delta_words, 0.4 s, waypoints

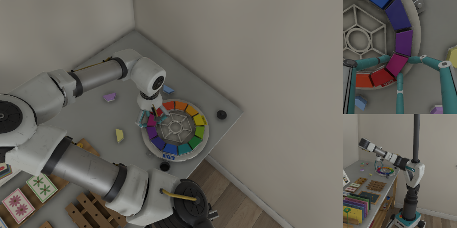R -26 787 379, 0 100 0, -98 0 18, 44, tips 0 -32 201, 22 14 199, -22 14 199. Base. Camera 818, 7 88 46, 100 -7 0

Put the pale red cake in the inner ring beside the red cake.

R left 7 up 40 away 50 ccw 7 open 14t500497499i509503500m493503500 B500499500
